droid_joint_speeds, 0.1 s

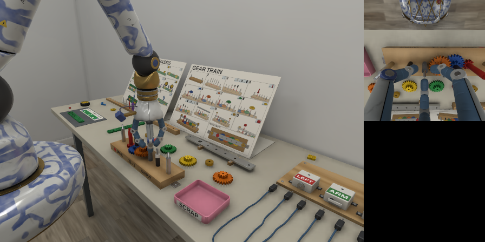R joints 17 24 17 126 -14 32 -49, 424 -13 81, 0 0 -100, 51 86 0, 29, tips 0 -23 146, 19 11 146, -19 11 146. Torso joints 536. Base. Camera 65 -557 415, 62 69 -37, 74 -67 1

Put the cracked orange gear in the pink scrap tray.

[0.00, -0.22, 0.10, -0.04, 0.13, 0.25, -0.02, 0.75, 0.000, -0.009, 0.005, 0.000, 0.000, 0.000, 0.000, 0.000, 0.000, 0.000, 0.000, 0.000, 0.00]
